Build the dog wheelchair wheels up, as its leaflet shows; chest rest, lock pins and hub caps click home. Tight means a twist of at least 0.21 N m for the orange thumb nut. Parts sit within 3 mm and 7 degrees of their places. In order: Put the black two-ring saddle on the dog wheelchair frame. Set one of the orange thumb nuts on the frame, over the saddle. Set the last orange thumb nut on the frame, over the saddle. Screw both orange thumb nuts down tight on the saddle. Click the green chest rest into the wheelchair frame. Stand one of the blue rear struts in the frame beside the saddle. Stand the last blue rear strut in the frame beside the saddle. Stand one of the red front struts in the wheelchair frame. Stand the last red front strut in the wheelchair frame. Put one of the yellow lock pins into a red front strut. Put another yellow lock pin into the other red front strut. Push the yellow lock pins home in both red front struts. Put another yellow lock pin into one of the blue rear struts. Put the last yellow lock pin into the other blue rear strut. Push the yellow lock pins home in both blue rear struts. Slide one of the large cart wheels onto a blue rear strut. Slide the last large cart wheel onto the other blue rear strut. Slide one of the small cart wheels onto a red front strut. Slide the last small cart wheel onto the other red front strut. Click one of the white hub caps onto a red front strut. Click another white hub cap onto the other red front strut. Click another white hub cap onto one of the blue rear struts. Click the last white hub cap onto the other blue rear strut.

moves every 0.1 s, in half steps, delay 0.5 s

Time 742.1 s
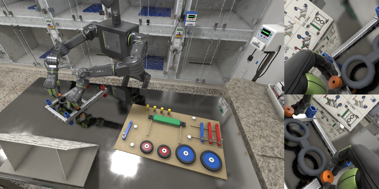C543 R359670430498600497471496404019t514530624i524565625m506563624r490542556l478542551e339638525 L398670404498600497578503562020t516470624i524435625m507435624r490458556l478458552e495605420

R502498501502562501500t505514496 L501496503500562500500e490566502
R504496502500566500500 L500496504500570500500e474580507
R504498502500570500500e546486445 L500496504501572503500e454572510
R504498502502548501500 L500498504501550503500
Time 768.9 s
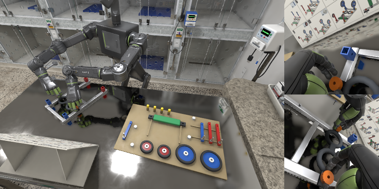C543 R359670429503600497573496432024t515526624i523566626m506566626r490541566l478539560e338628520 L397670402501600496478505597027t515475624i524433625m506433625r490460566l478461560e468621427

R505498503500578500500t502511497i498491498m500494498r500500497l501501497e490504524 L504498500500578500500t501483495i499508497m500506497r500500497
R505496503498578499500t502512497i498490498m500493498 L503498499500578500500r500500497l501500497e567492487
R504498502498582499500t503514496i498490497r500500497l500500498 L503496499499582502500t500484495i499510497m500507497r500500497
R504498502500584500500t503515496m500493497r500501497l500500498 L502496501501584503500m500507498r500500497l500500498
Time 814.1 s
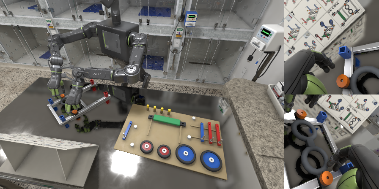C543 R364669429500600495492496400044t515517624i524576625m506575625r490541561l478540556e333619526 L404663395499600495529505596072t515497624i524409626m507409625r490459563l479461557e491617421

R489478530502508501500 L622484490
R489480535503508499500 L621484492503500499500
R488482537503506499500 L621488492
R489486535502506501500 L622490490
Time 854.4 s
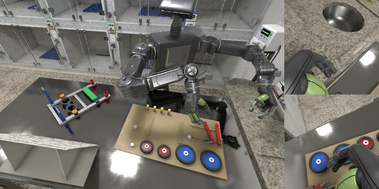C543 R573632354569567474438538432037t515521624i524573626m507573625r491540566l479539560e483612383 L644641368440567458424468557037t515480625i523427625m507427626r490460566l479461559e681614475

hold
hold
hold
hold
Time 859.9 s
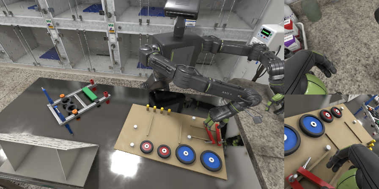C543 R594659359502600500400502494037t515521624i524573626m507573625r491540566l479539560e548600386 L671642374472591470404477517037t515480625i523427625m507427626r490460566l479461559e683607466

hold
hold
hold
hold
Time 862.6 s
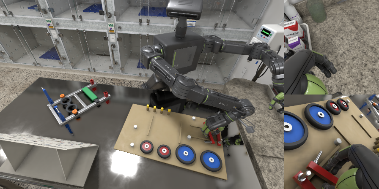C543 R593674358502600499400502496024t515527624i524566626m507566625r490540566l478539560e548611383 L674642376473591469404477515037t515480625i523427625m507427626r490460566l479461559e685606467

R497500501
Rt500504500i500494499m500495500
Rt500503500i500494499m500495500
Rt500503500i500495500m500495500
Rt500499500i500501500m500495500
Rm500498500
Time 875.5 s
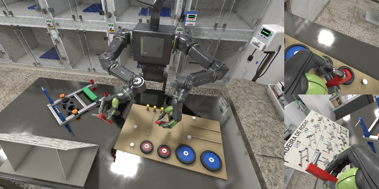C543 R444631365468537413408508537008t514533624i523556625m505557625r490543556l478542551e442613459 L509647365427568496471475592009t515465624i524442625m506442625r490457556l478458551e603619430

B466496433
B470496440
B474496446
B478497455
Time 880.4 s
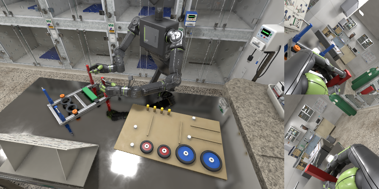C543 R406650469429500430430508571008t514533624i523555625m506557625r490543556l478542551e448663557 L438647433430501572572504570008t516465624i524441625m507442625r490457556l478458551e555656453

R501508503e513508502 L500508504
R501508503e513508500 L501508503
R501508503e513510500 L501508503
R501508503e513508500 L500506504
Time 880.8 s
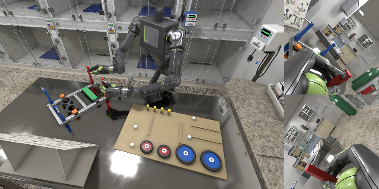C543 R406652469429500430430508571008t514533624i523555625m506557625r490543556l478542551e451665557 L438649433430501572572504570008t516465624i524441625m507442625r490457556l478458551e554657454

R500510504e513508500 L500508504
R498508504e513506500 L501506503
R501506503e512506499 L501504503
R501504503e507504499 L501504503
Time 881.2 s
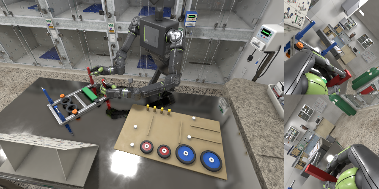C543 R406655469429500430430508571008t514533624i523555625m506557625r490543556l478542551e454667557 L438652433430501572572504570008t516465624i524441625m507442625r490457556l478458551e554658455

Lt501480493
L499502502500500500500t501478491i498511496m499512494
Lt501475489i498512495m498513493
Lt501474489i497513495
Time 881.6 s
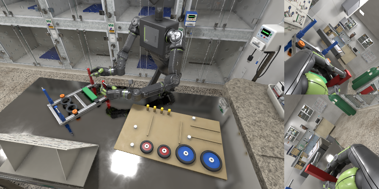C543 R406657469429499430430508571008t515533624i523555625m506557625r490543556l478542551e457668558 L438653433430501572572504570008t516465624i524441625m507442625r490457556l478458551e554658456

L499498502
Lm500514493
hold
hold
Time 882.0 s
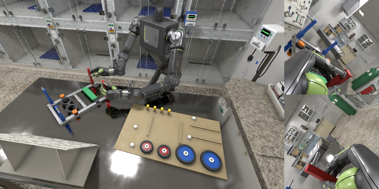C543 R406657469429499430430508571008t515533624i523555625m506557625r490543556l478542551e457669558 L438653433430500572572504570008t517465624i524441625m507442625r490457556l478458551e553659456

L501498503
hold
hold
hold
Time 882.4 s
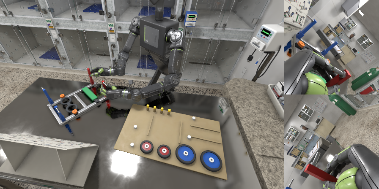C543 R406657469429499430430508571008t515533624i523555625m506557625r490543556l478542551e457669557 L438653433430501572572504570008t516465624i523441625m506442625r490457556l478458551e553659456

R501500503t504523491i497487494m500492496 L501500503t501479492i499510497m498511495
R503498504498500499500t501509498i499495498m500497499 L501502503t500492498i500504499m499504499
Rt500499500i500501500m500501500 L501502503t500501500i500499500m500499500
R503498504t500497500i501503500m499503500 L504502502t500503500i499497500m501497500
R505496507t501495500i500504500m500504500 L505500498t499504500i499495500m501495500
R508494511t501488500i501515500m500514500r500498504l500499501 L507494495t499512500i500487500m500486500r500500503l500501501
R513490518504498502500t500491500m500512500r500499504l501498505 L513490493498500499500i501490500m500489500r500501504l501502505
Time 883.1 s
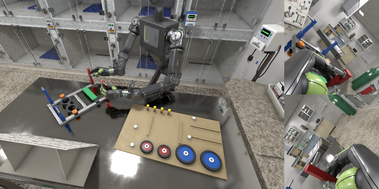C543 R406657469429499430430508571010t515532625i523556625m506558625r490543556l478542551e457669558 L438653433430501572572504570010t516466624i524441626m506442625r490457556l478458551e553659456

R518488522510496503500t500495500m500508500r500497504l500499504 L517488488496498495500t499507500m499493500r500502507l500501504
R520482522522492505500i500503500r500499505l500499503 L520488488488498487500r500501504l501501506
R520476517534488508500t500501500r500499505l500500502 L521488486481500479500r500500503
R517472511545484509500r500501503 L520488488474500471500r500500502l501501503
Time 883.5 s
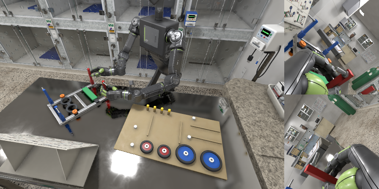C543 R407656470429499430430509571023t515526625i523563625m506564625r490542557l478541551e457669558 L439654432430501572572504570022t516472624i523434626m507434625r490457557l478458551e554659456

R515470505551480510500r500500502l500500502 L520488492468498466500
R515468501553478511500e459480515 L520490492465498462500r500501501l500500501
R513468496553480511500l500500502e457474505 L521492495466498460500r500501501
R513468488554480512500e462470494 L521494495465498462500r500501501
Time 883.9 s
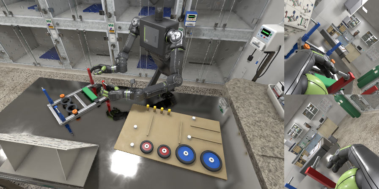C543 R412653474433508426426494567037t515521625i524572625m506572625r490540564l478540556e455671564 L443653429430513571571503570036t515479624i524428625m506427625r490459563l479460558e559654451

R512468486554478512500l501500501e465468489 L521494495465498462500r500500501
R513468484553478511500l501499501e468462484 L520494497465498462500r500500501
R512470481553480511500e469458477 L519496498465498462500
R510472480550480512500 L517496497467498463500
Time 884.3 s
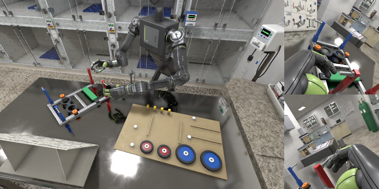C543 R416648473443533425419465547036t515522625i524572625m506572625r490540566l478540558e447668567 L448652426438548562571501570036t515479624i524428625m506427625r490459565l479461559e566638442

R507476481546482510500 L516498499469498464500
R505480485537486507500 L511496501475498474500
R505486491524490506500 L508496502484498483500
L505498503493500492500
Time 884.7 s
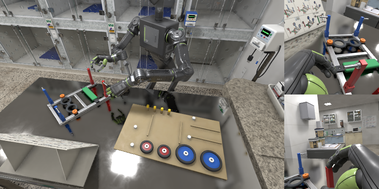C543 R419642470450558436418445515036t515522625i524572625m506572625r490540566l479539559e440659564 L453653424455578544570500571036t515479624i524428625m506427625r490460566l479461560e566627438

hold
R501498503500500500500
hold
hold
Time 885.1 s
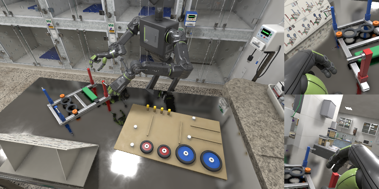C543 R420639466452571449422439489036t515522625i524572625m506572625r490540566l479539560e436652559 L456654422472592528568499573036t515479624i524428625m506427625r490460566l479461560e563621437

Rt500496501i499505502m500496498
Rt500486501i497516502m499483487
Rt500475500i494525500m499474469
Rt500473498i493526497m500478461
Rt500480497m501490469
Ri497507498m501497484
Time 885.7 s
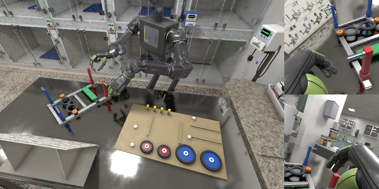C543 R420639466452571449422439488037t515520625i524574626m506571625r490540566l479539560e436652559 L457654422473592527569499573036t515479624i524428625m506427625r490460566l479461560e563621437

Rt500497499m501499494
Rm500501495
hold
Lt500503501i500495501m500504498
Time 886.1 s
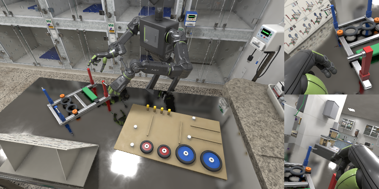C543 R420639466452571449422439488065t515493625i517602625m505544587r490540566l479539560e436652559 L457654422473592527569499573036t515479624i524428625m506427625r490460566l479461560e563621437

Lt500513502i497484502m499517487
Lt500524500i494474500m499524471
Lt500527498i493474497m500522457
Lt500520497i494484496m501511469
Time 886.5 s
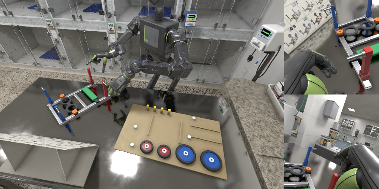C543 R420639466452571449422439488072t515488623i515605624m506544574r490540566l479539560e436652559 L457654422473592527569499573036t515479624i524428626m506428625r490460566l479461560e563621437

Li497493498m501501484
Lm500500493
hold
hold
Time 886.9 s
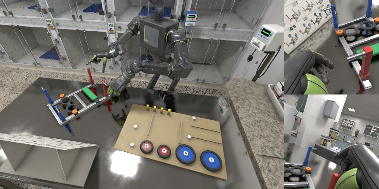C543 R420639466452571449422439488072t515488623i515605624m506544574r490540566l479539560e436652559 L457654422473592527569499573060t515502625i518401626m505454593r490460566l479461560e563621437

hold
B499506507
B498517521
B496529537
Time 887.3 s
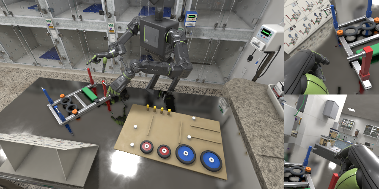C543 R420639466452571449422439488072t515488623i515605624m506544574r490540566l479539560e436652559 L457654422473592527569499573071t515512623i515394624m506456575r490460566l479461560e563621437

B494539550
B493547559
B492551565
B492552567
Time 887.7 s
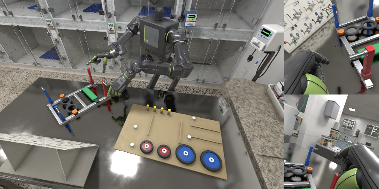C543 R426639459455571447422439485072t515488623i515605624m506544574r490540566l479539560e439652554 L465654417472593526566499576072t515512623i515394624m506456574r490460566l479461560e569621436

B492550564
B493545557
B494536547
B496526534
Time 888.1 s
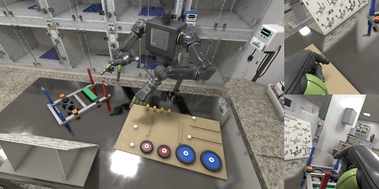C543 R467639427465572440427439471072t515488623i515605624m506544574r490540566l479539560e458652525 L512654393467592521550498586072t515512623i515394624m506456574r490460566l479461560e606621432

B498514518
hold
hold
hold
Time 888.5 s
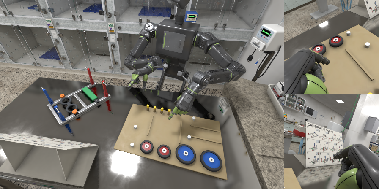C543 R502639408474571435432439460072t515488623i515605624m506544574r490540566l479539560e481652501 L552654381464592516537499593072t515512623i515394624m506456574r490460566l479461560e644621435

hold
hold
hold
hold
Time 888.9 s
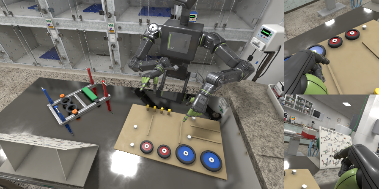C543 R507639406476571434433439458072t515488623i515605624m506544574r490540566l479539560e486652497 L558654380464592514534499594072t515512623i515394624m506456574r490460566l479461560e650621436

hold
hold
hold
hold
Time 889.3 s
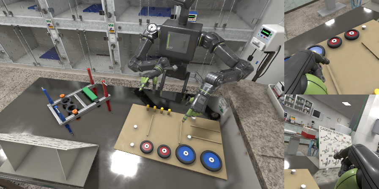C543 R509639405476571434433439458072t515488623i515605624m506544574r490540566l479539560e486652497 L560654380464592514534499594072t515512623i515394624m506456574r490460566l479461560e651621436

hold
R504500502506498505500t500517501i500488501
R507502499515494510500
R515506497525488517500t500514500i500487500
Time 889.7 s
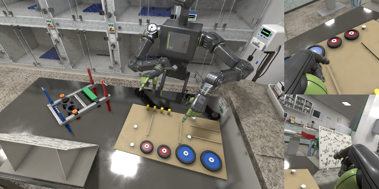C543 R508639405476571434433439458072t515488623i515605624m506544574r490540566l479539560e486652497 L559654380464592514534499594072t515512623i515394624m506456574r490460566l479461560e650621436

R520512497533484523500t500513500i500488500
R521518495537482528500t500508500i500487500
R521522495541480530500t500507500i500494500
R521522495544480529500t500501500i500499500e506464474
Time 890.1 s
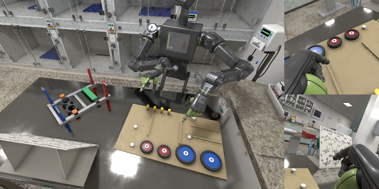C543 R509640405475574438436439453053t515501624i515594625m506544574r490540566l479539560e486651496 L559654380464592514534499594072t515512623i515394624m506456574r490460566l479461560e651621436

R521522495544480529500t500508500i500493500m500500499l500500499
R519524494543480531500t500501500i500498500m500499500l500501500
R521526495541480530500t501509499i501489499m500500499r500501499l500500499
R518526496542482528500t500498500i500502500m500500501r500500501l500500501
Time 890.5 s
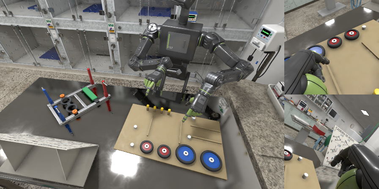C543 R514645404464584459460446426034t515513624i515581625m506544574r490540566l479539560e487646492 L559654380464592514534499594072t515512623i515394624m506456574r490460566l479461560e650621436

R518528496542482528500r500500501
R515528497540480527500
R512526499536482525500
R507518499528486521500t500499500e517472484
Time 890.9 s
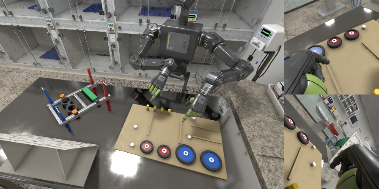C543 R518651403448583480482467407024t516520624i516573625m506544573r490540565l479539559e491639486 L559654380464592514534499594072t515512623i515394624m506456574r490460566l479461560e650621436

R506512501518492514500e509468487
R501504503e504480493
R500500504502498501500
R498498504
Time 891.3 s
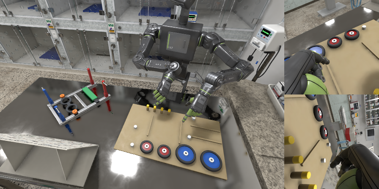C543 R521658402433574496499494400031t515516624i515579625m506544574r490540566l479539560e497634481 L559654380464592514534499594072t515512623i515394624m506456574r490460566l479461560e650621436

hold
R499500502t500505500i500495500
R502510501e500496500
R504524500499500497500t500505500i500495500e501492498
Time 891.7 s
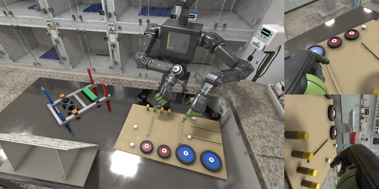C543 R521659402430571499502500400031t515515624i515579625m506544574r490540566l479539560e498630480 L559654380464592514534499594072t515512623i515394624m506456574r490460566l479461560e650621436

R502532501t500504500i500496500e499490497
R501534503t500504500i500496500e501494498
R499528502t500504500i500496500e503502499
R499516502t500504500i500496500
R501508503t500504500i500496500
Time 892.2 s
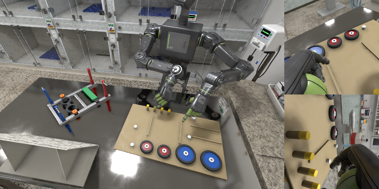C543 R521661402430572498502500400025t515519624i515575625m506544574r490540566l479539560e498629479 L559654380464592514534499594072t515512623i515394624m506456574r490460566l479461560e650621436

Rt499504500i499496500
Rt499504500i499495500
Rt500504500i500495500
Rt500504500i500495500
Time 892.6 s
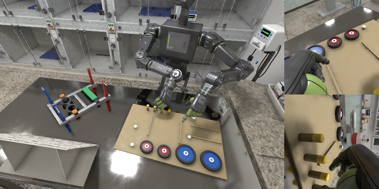C543 R522668402431572499502500400018t515524624i516570625m506544574r490540566l479539560e498629479 L559654380464592514534499594072t515512623i515394624m506456574r490460566l479461560e650621436

Rt500504500i500495500
Rt500504500i501495500
Rt500504500i501494500
Rt501504499i501495499r500500499l500500499
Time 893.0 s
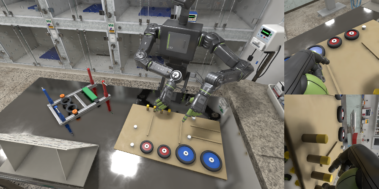C543 R522669402431572498502500400011t515529624i515565626m506544574r490540566l479539560e498629479 L559654380464592514534499594072t515512623i515394624m506456574r490460566l479461560e650621436

Rt502512496i502488495m500500497r500500497l500500498
Rt502519493i503482492l501500497
Rt502520492i503481492m500500497r500500497
R498496504t502520493m500500497r500500497l501501497 Lt500495501i500510502
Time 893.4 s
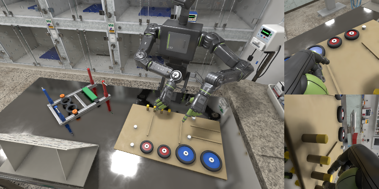C543 R522669402431572498502500400005t515532625i516560626m506544574r490540566l479539560e498629479 L559654380464592514534499594072t515512623i515394624m506456574r490460566l479461560e650621436

R498490504m500500497r500500497 L505496503497500496500t500489502i500517502
R498482504m500500497r500500497l500500498 L512494504497500492500t500485501i500515501
R498468504m500500497r500500497l500500498 L519492503495500484500t500488500i500511500
R498458504499502497500 L526492502493498478500t500491500i500511500
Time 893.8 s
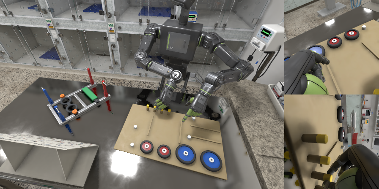C543 R522669402431572498502500400003t515534624i516558625m506544572r490540564l479539557e498629479 L559654380464592514534499594072t515512623i515394624m506456574r490460566l479461560e650621436

R493454505497504489500m500500497r499501498l500501498 L533496501492498476500t500489500i500504500
R487456509494504477500 L535498502491500473500i500504500
R477462515492508462500m500500497r500501498l500501498 L535500502491500473500t500498500i500504500
R467468521491510453500 L533502501491498473500t501491499i501515498m500500497r500500498l500500498
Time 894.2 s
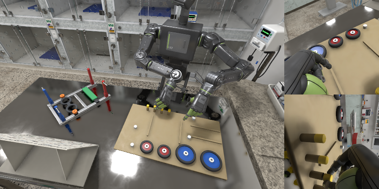C543 R522666402431572498502500400003t515534624i516558625m506544568r491540560l479540555e498627479 L561654380468594513534499594049t515499625i515411626m506456574r490460566l479461560e651620436

R461474523491512448500e434514538 L534502499491498473500t500499500i500503500m501500500r500500499l501500500
R459476524490512445500m500501499r499502499l500501499 L533502501491500473500t501487498i501509498m500500499r500500498l500500499
R460480525489510447500 L533502501492500476500t499502500i499493501m500500502r500500501l500500501
R463486524491510453500 L530502502491498478500
